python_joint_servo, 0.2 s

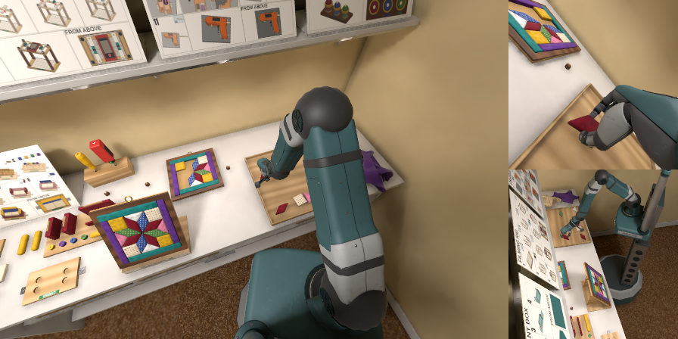R joints -24 45 122 -23 -9, 510 213 77, 5 -8 -100, 85 52 0, 18, tips 15 24 124, 15 69 125, 7 44 67. Torso joints 724. Base. Head 9 56. Camera 10 184 864, 55 9 -83, 15 -99 0
arm.servo_j([-0.423, 0.780, 2.123, -0.409, -0.158])
arm.gripper.move(0.018)
arm.move_thumb(0.015, 0.024, 0.124)
arm.move_index(0.015, 0.069, 0.125)
arm.move_middle(0.007, 0.044, 0.067)
torso.move(0.724)
base.move(0.000, 0.000, 0.000)
head.move(0.154, 0.977)

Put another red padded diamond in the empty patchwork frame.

arm.servo_j([-0.526, 0.805, 2.051, -0.368, -0.155])
arm.gripper.move(0.003)
arm.move_thumb(0.015, 0.027, 0.123)
arm.move_index(0.015, 0.065, 0.124)
head.move(0.155, 0.977)
